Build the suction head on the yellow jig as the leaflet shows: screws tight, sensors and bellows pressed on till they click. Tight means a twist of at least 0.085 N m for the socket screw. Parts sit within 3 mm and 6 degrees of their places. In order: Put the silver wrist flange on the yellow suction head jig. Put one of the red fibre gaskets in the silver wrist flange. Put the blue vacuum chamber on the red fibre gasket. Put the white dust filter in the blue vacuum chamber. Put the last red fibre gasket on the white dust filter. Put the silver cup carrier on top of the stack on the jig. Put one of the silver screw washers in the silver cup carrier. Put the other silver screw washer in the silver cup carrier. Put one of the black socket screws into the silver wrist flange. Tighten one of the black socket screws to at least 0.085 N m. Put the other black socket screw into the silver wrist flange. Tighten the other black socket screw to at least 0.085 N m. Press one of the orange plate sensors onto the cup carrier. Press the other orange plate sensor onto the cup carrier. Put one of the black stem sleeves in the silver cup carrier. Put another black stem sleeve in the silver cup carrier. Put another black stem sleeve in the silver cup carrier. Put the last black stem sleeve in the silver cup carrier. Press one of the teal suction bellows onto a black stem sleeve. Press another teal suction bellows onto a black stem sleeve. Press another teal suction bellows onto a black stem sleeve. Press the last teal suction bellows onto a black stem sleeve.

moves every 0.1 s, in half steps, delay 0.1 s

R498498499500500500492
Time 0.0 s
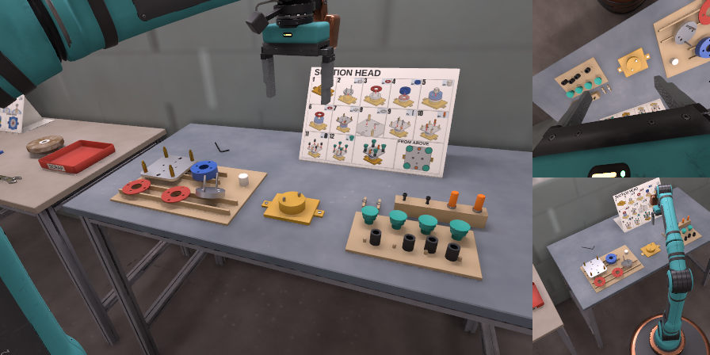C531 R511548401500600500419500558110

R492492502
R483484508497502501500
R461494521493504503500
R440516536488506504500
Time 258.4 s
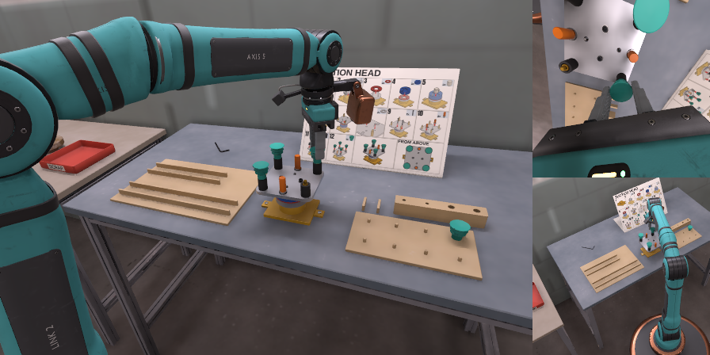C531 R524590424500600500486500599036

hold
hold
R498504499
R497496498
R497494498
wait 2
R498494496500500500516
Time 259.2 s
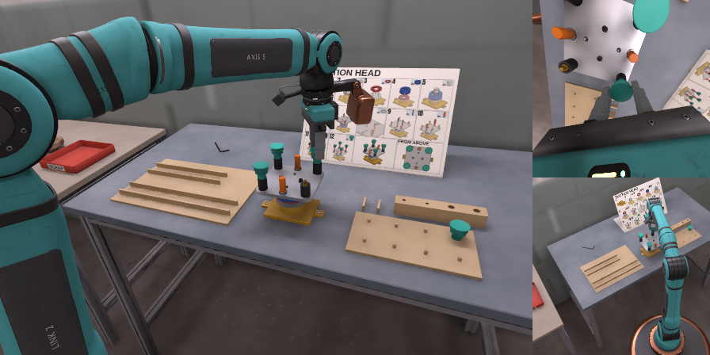C531 R524590424500600500486500599036

hold
hold
hold
R499494502
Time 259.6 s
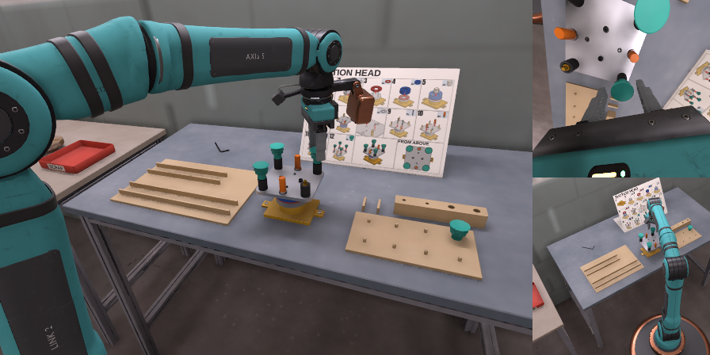C531 R523590423500600500486500599052

R497478501
R500458500
R507448493
R519450484
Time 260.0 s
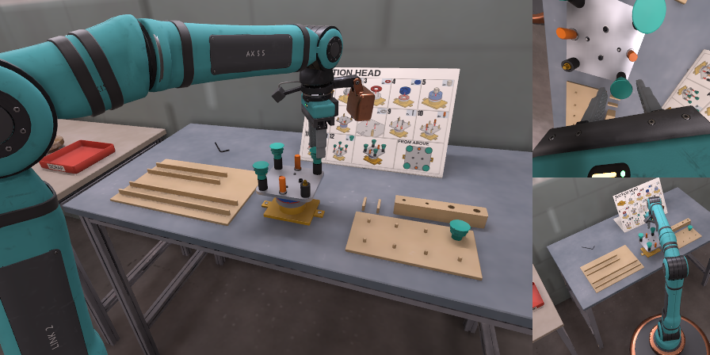C531 R524587424500600500486500599052

R545466469
R573484451
R601504435
R619520421
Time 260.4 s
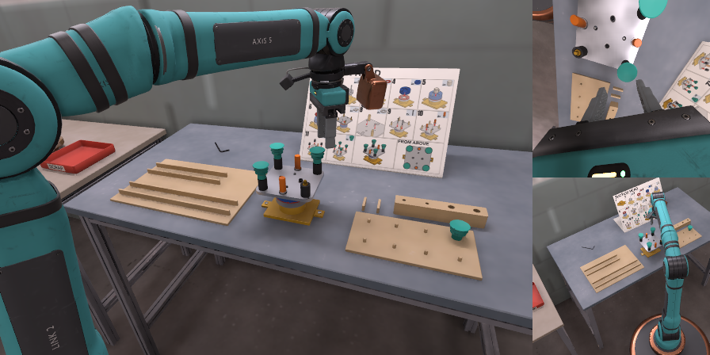C531 R530580419500600500486500599052

R630532415
R631538414
R631544414
R630546415
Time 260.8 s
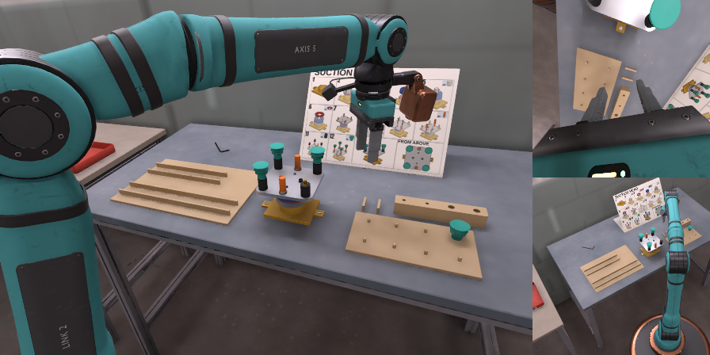C531 R551585406500600500486500599052

R628550414
R627552416
R622552420
R611554427
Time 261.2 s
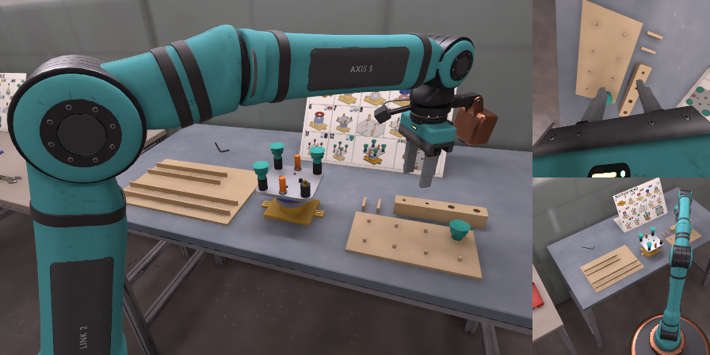C531 R574594391500600501486499599052

R587552443
R559550461
R530542478
R510536492
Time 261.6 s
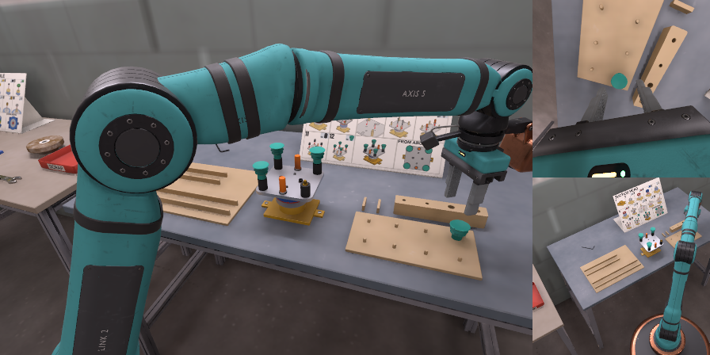C531 R590603381500600500486500599052

R501524498
R498514499
hold
hold
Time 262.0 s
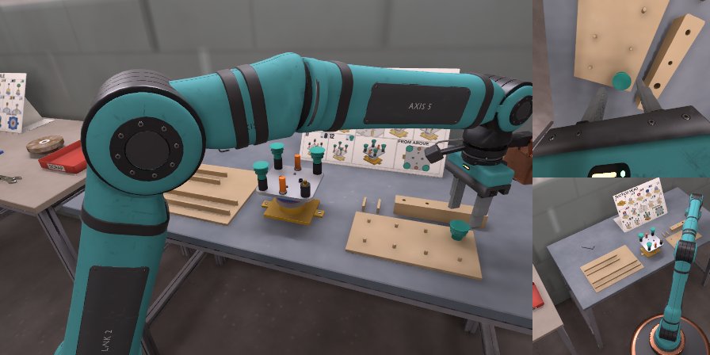C531 R592609380500600500486500599052

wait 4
R497496501
hold
hold
R496518502
R496540502
R496552502
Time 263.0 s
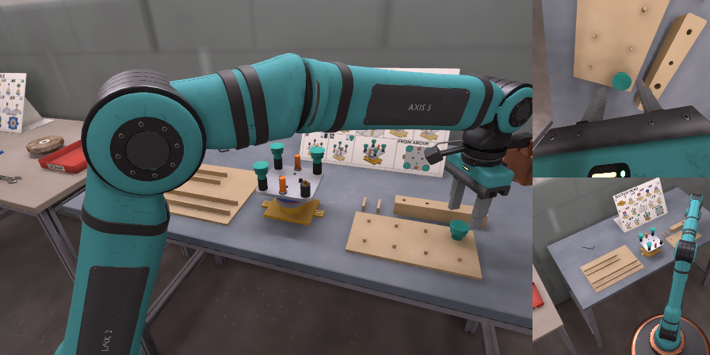C531 R592609380500600500486500599052

R497544501
R497524501
hold
R497500501
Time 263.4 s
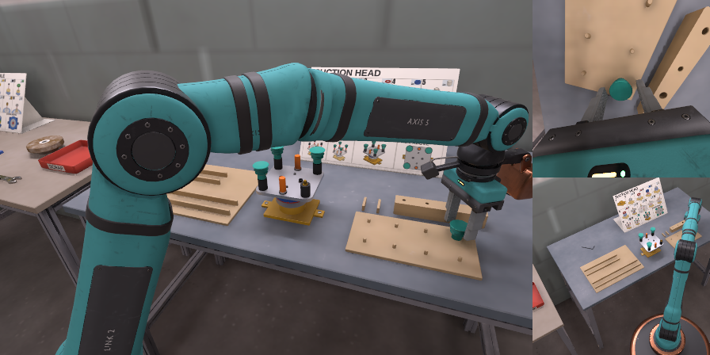C531 R592618380500600500486500599052

hold
hold
R498496499500500500460
R498496499500500500460
R498496499500500500460
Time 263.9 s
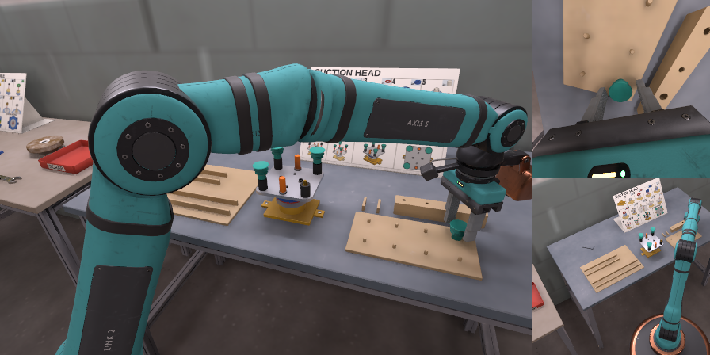C531 R592618380500600500486500599046

R497498498500500500490
R496494500500500500490
R497474501500500500490
R494450501500500500490
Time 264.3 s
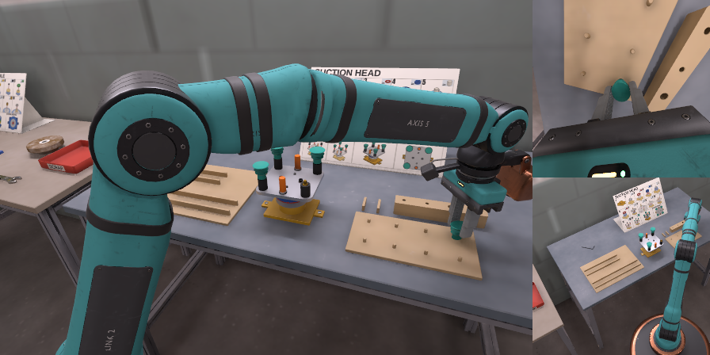C531 R592618380500600500486500599029

R483430504500500500490
R463422507500500500490
R426420518500500500490
R388416525500500500490
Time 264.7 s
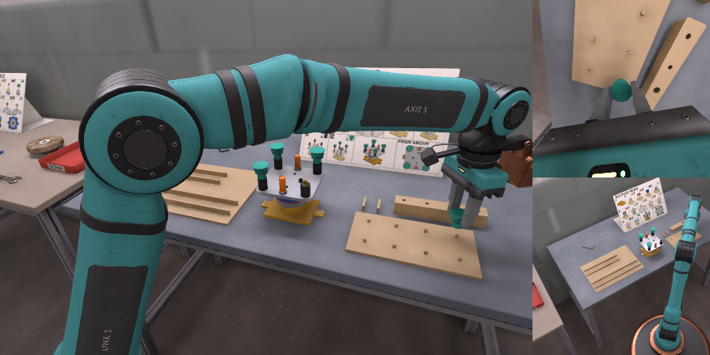C531 R590609381500600500486500599033

R357420534500500500490
R343426537500500500490
R337434540
R332438540
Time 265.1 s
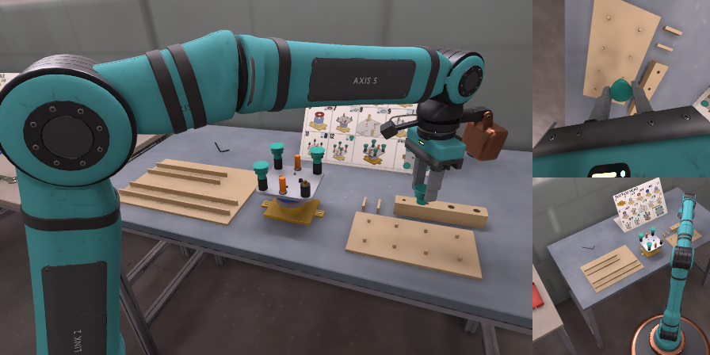C531 R569596386500600500486500599035

R330442539
R330444539
R335450539
R343458537
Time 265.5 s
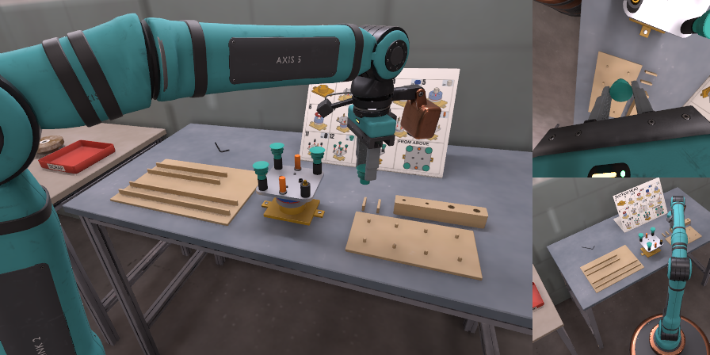C531 R540586393501600500486501599036

R368476531
R399494522
R442514514
R472526507
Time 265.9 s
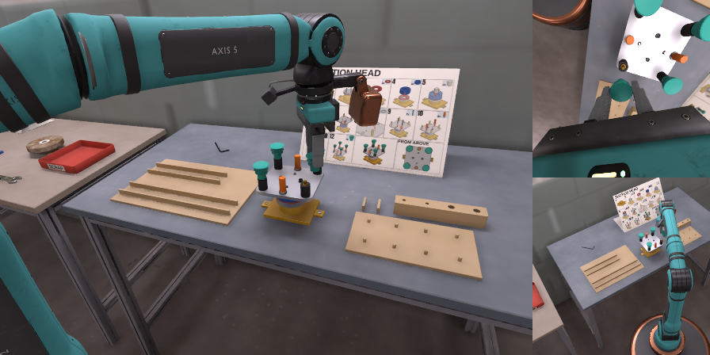C531 R517581399501600500486501599036

R492526502
R498518499
hold
R498502499
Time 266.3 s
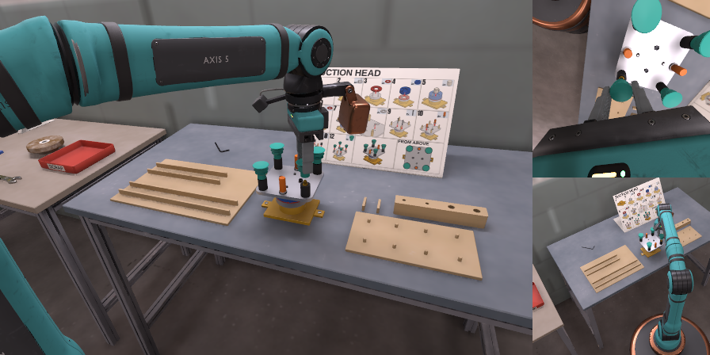C531 R514585399500600500486500599036

hold
hold
hold
hold
hold
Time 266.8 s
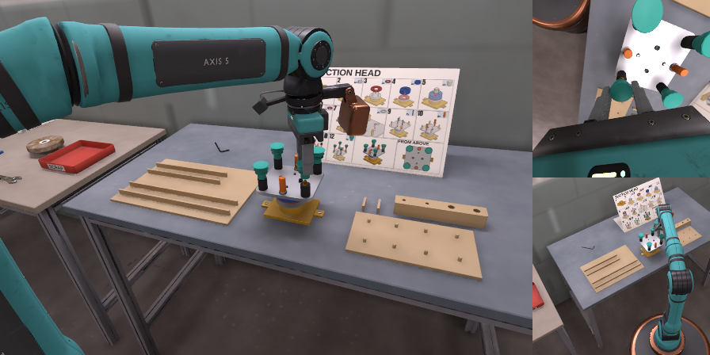C531 R514586399500600500486500599036

hold
hold
R499498497
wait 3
R497502501
R497508501
R497512501
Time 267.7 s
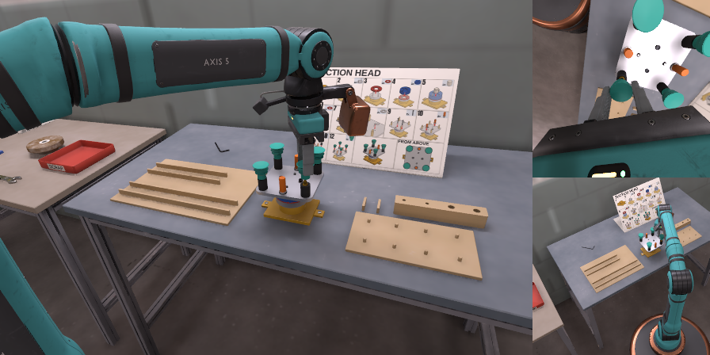C531 R514586399500600500486500599036

R498512499
R497512498
R497512498
R498512499
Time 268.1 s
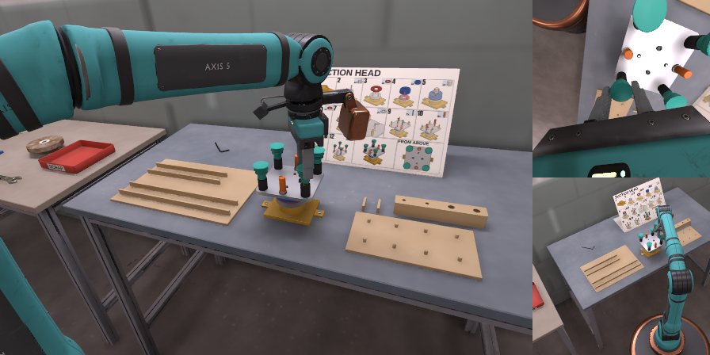C531 R514588400500600500486500599036

R498516499
R499514497
R498514499
R498514499
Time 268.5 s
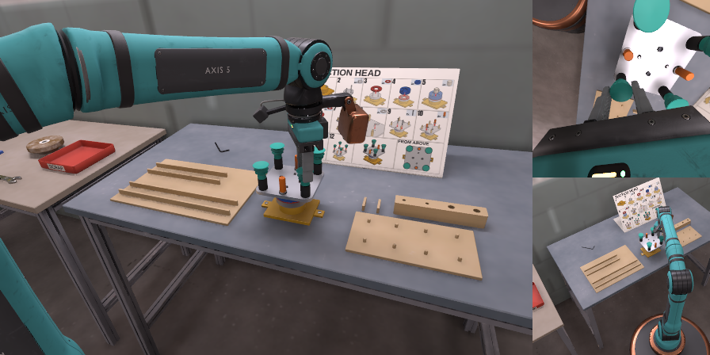C531 R514590400500600500486500599036

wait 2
R498504499
R497496498
R497494498
hold
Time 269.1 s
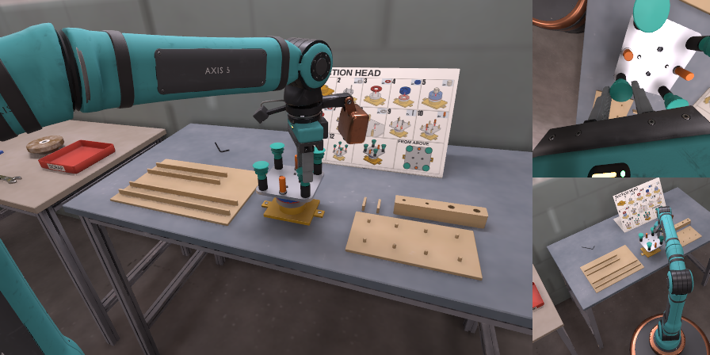C531 R514590400500600500486500599036

R498494496500500500500
hold
hold
R497494498498500499524
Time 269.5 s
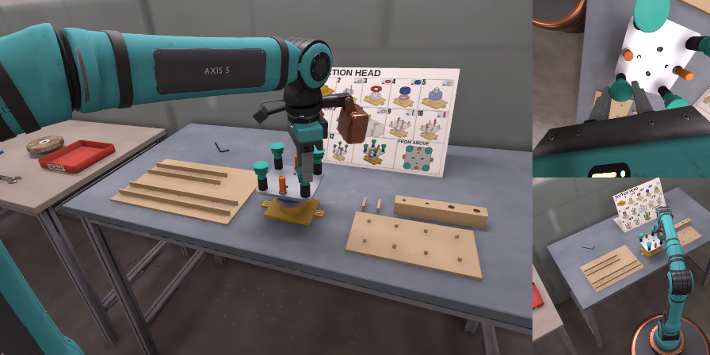C531 R514590400500600501486499599036

hold
R498496499
hold
R500494500
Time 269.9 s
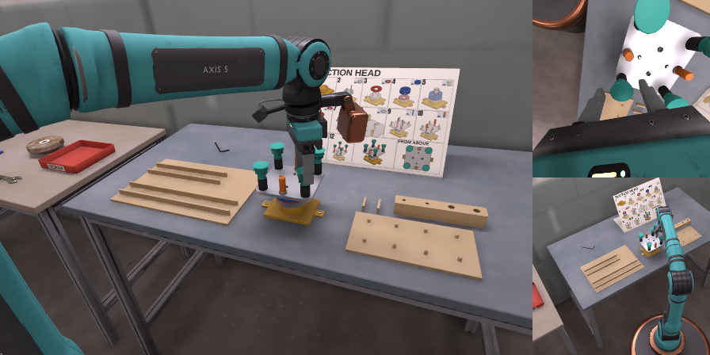C531 R513590399500600500486500599060

R498472499
R497442498
R489406491
R480382483
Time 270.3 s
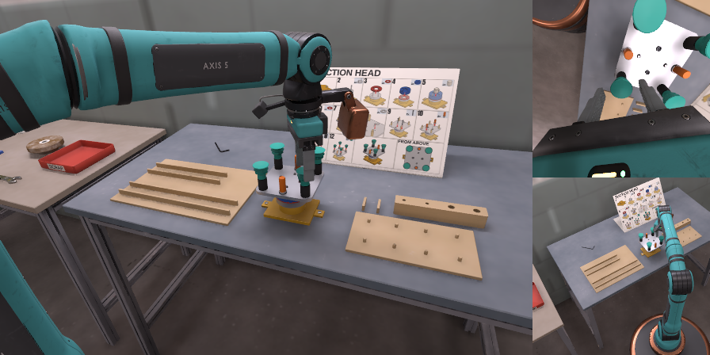C531 R514586399500600500486500599060

R462372470
R450380462
R452406463
R463434472
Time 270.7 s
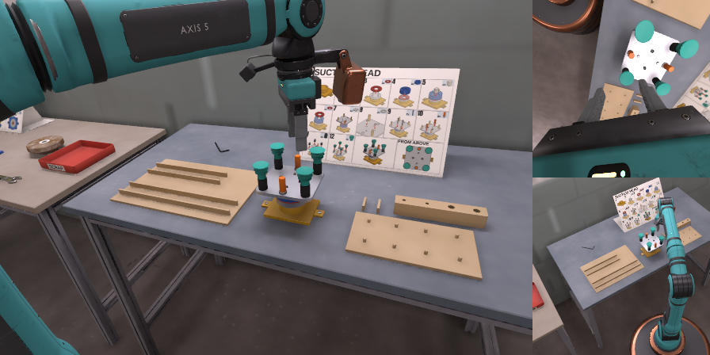C531 R509566395501600500486500599060

R480464483
R489480491
R494490494
hold
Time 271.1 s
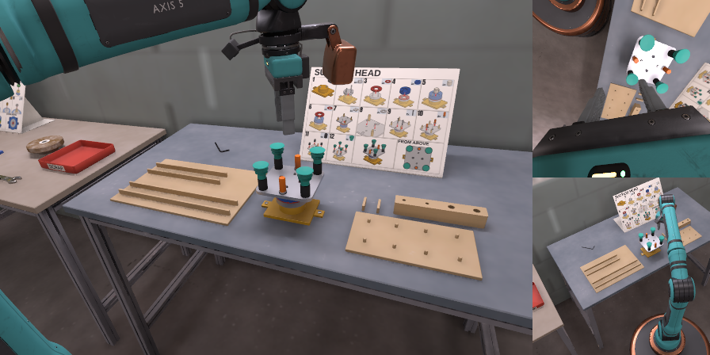C531 R504558392501600500486500599060

hold
hold
hold
hold
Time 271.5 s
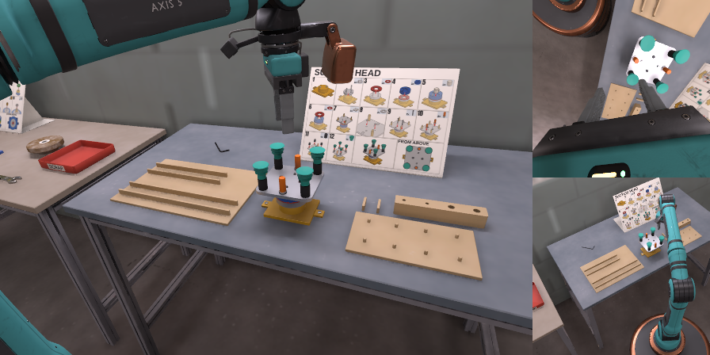C531 R504557392500600500486500599060

hold
hold
hold
hold
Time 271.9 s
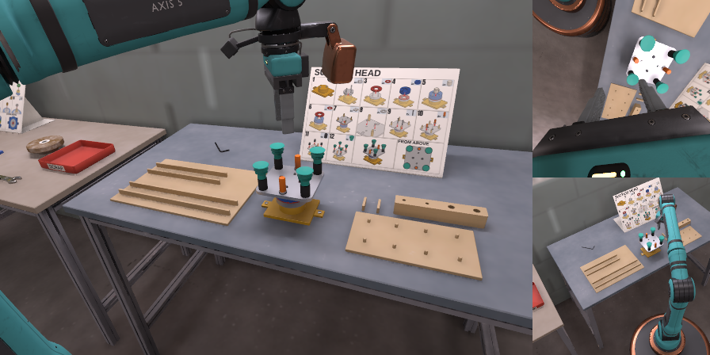C531 R504557392500600500486500599060

done
